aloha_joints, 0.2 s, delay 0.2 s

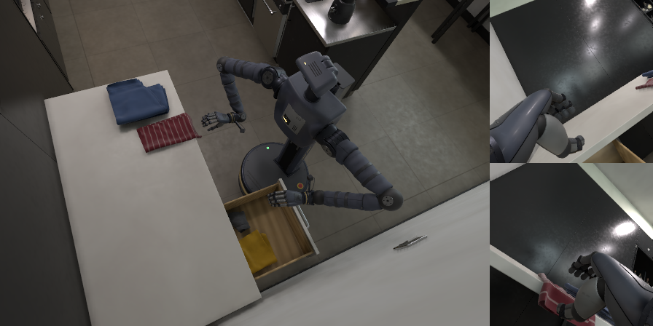R joints 32 65 -110 114 -76 -106 131, 389 -341 802, 90 -22 -38, 37 -9 92, 60, tips 15 9 125, 21 84 126, 4 84 125, -12 85 122, -28 87 109. L joints -14 102 -37 138 91 46 -22, 400 229 941, 63 -48 -61, -55 28 -78, 45, tips 15 -17 124, 21 -77 125, 4 -77 125, -13 -77 122, -27 -79 109. Torso joints 640. Base. Camera 885 393 2252, -33 -27 -90, -79 61 11
[-0.241, 1.775, -0.645, 2.411, 1.592, 0.804, -0.379, 0.47, 0.015, -0.017, 0.124, 0.021, -0.077, 0.125, 0.004, -0.077, 0.125, -0.013, -0.077, 0.122, -0.027, -0.079, 0.109, 0.563, 1.139, -1.915, 1.994, -1.320, -1.855, 2.281, 0.62, 0.015, 0.009, 0.125, 0.021, 0.084, 0.126, 0.004, 0.084, 0.125, -0.012, 0.085, 0.122, -0.028, 0.087, 0.109, 0.640, 0.000, 0.000, 0.000]

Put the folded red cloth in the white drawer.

[-0.240, 1.777, -0.645, 2.411, 1.593, 0.805, -0.378, 0.47, 0.015, -0.017, 0.124, 0.021, -0.077, 0.125, 0.004, -0.076, 0.125, -0.013, -0.077, 0.122, -0.027, -0.078, 0.109, 0.322, 1.060, -1.725, 1.687, -1.469, -1.952, 2.450, 0.62, 0.015, 0.009, 0.125, 0.021, 0.084, 0.126, 0.004, 0.085, 0.125, -0.012, 0.086, 0.122, -0.028, 0.087, 0.109, 0.639, 0.000, 0.000, 0.000]
